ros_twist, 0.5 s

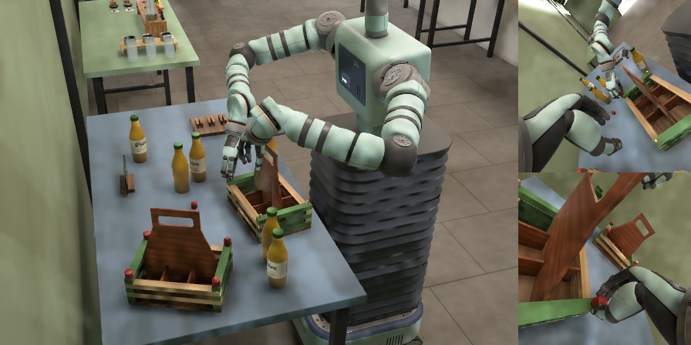R 479 37 103, 8 -1 -100, 59 81 4, 13, tips 13 26 104, 18 51 105, 4 53 105. L 472 250 264, 0 -1 -100, -27 96 -1, 34, tips 13 -16 105, 18 -62 106, 4 -63 106. Base. Camera 802 1418 1019, -24 -81 -54, -96 29 -1

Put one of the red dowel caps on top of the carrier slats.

right_twist: {linear: {x: 0.000, y: 0.002, z: -0.008}, angular: {x: 0.00, y: 0.00, z: 0.00}}
right_gripper: {position: 0.012}
right_thumb: {thumb_x: -0.002, thumb_y: -0.005, thumb_z: 0.001}
right_index: {index_x: 0.000, index_y: 0.003, index_z: 0.001}
right_middle: {middle_x: 0.000, middle_y: 0.000, middle_z: 0.000}
left_twist: {linear: {x: 0.000, y: 0.000, z: 0.000}, angular: {x: 0.00, y: 0.00, z: 0.00}}
left_gripper: {position: 0.034}
left_thumb: {thumb_x: 0.000, thumb_y: 0.000, thumb_z: 0.000}
left_index: {index_x: 0.000, index_y: 0.000, index_z: 0.000}
left_middle: {middle_x: 0.000, middle_y: 0.000, middle_z: 0.000}
cmd_vel: {linear: {x: 0.000, y: 0.000}, angular: {z: 0.000}}
